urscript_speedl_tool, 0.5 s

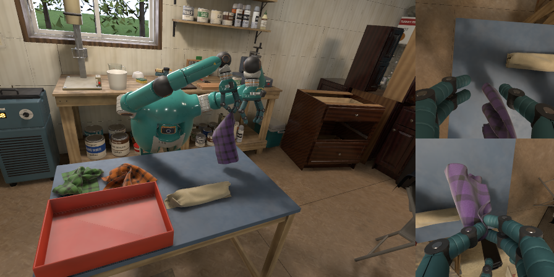R 157 371 1035, 29 93 -24, 90 -18 39, 0, tips 0 -6 143, 12 7 144, -12 6 146. L 235 372 939, 13 96 -26, -91 0 -42, 39, tips 0 29 146, 12 -27 147, -12 -27 147. Base. Camera 689, 5 46 89, 99 -11 0

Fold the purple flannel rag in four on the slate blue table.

speedl(in_tool([-0.015, -0.045, -0.029, 0.03, -0.02, 0.25]), a=5) # right
rq_move(255) # right
set_thumb([0.000, 0.000, 0.000]) # right
set_index([0.000, 0.000, 0.000]) # right
set_middle([0.000, 0.000, 0.000]) # right
speedl(in_tool([0.007, -0.042, -0.032, -0.08, 0.08, -0.14]), a=5) # left
rq_move(146) # left
set_thumb([0.000, 0.012, 0.000]) # left
set_index([0.000, -0.012, 0.000]) # left
set_middle([0.000, -0.012, 0.000]) # left
set_base([0.000, 0.000, 0.000])
